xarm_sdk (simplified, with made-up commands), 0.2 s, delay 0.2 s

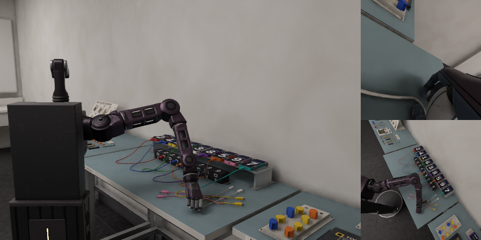R -62 -562 -2, 0 0 -100, -99 -17 0, 8, tips 14 25 91, 15 54 91, 6 36 62, -8 33 55, -18 33 49. Base. Camera -1210 -443 569, 98 -4 -17, -4 -100 1
arm.set_servo_cartesian([-62.4, -561.7, -2.4, -179.9, -0.2, -80.2])
arm.set_gripper_position(83)
arm.move_thumb(14.3, 24.7, 90.6)
arm.move_index(14.7, 54.4, 91.3)
arm.move_middle(5.5, 36.2, 62.0)
arm.move_ring(-8.1, 33.5, 55.2)
arm.move_little(-18.3, 32.8, 49.4)
base.move(0.0, 0.0, 0.0)

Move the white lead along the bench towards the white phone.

arm.set_servo_cartesian([-62.4, -561.8, -2.4, -179.9, -0.2, -80.2])
arm.set_gripper_position(2)
arm.move_thumb(14.3, 29.7, 90.6)
arm.move_index(15.9, 46.3, 91.9)
arm.move_middle(5.5, 36.3, 62.4)
arm.move_ring(-8.2, 33.3, 55.6)
arm.move_little(-18.1, 32.9, 48.9)
base.move(0.1, 0.0, 0.0)
